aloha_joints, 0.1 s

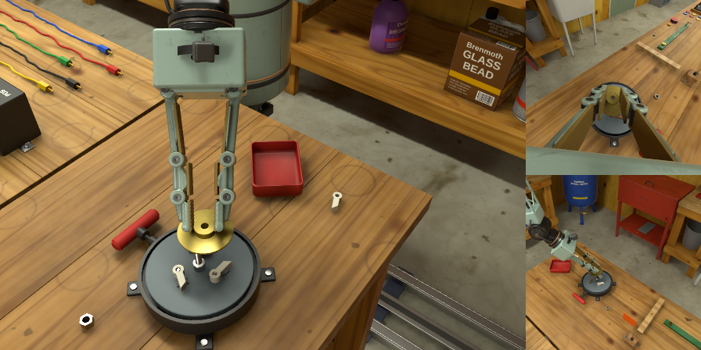R joints -39 35 130 0 -30 0, 661 508 142, 55 44 -71, 63 -78 0, 29. Torso joints 151. Camera 963 854 660, -55 -45 -70, -62 78 -1
[-0.678, 0.610, 2.271, -0.001, -0.517, 0.002, 0.16, 0.151]

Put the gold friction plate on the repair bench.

[-0.730, 0.606, 2.338, -0.001, -0.588, 0.002, 0.00, 0.151]
